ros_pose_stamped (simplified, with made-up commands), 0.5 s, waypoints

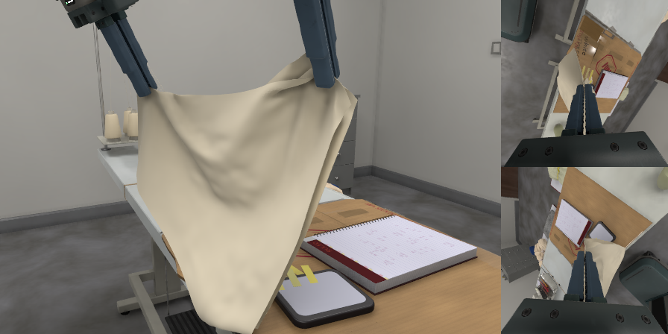R 548 -420 328, 48 32 -82, -73 -37 -57, 2. L 424 -180 308, 42 7 -90, 79 45 41, 3. Camera 293 -759 335, 44 87 -24, 89 -45 0
right_pose: {position: {x: 0.5482, y: -0.4201, z: 0.3281}, orientation: {x: -0.816, y: 0.492, z: -0.129, w: 0.274}}
right_gripper: {position: 0.0022}
left_pose: {position: {x: 0.4237, y: -0.1802, z: 0.3076}, orientation: {x: 0.503, y: 0.836, z: 0.143, w: 0.166}}
left_gripper: {position: 0.0026}

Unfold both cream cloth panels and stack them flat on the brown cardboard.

right_pose: {position: {x: 0.5583, y: -0.4155, z: 0.3276}, orientation: {x: -0.818, y: 0.492, z: -0.129, w: 0.269}}
right_gripper: {position: 0.0002}
left_pose: {position: {x: 0.4324, y: -0.1741, z: 0.3075}, orientation: {x: 0.505, y: 0.837, z: 0.142, w: 0.156}}
left_gripper: {position: 0.0000}
